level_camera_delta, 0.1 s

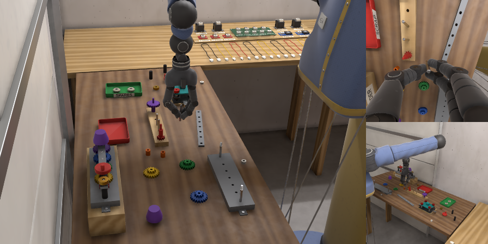R 8 785 1430, 1 100 3, 98 -2 19, 0, tips 0 -11 176, 15 11 178, -15 6 176. Base. Camera 915, 1 50 87, 100 -2 0

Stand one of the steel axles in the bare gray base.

R533497455500501499500t500504499i500494498m500500500 B500500500
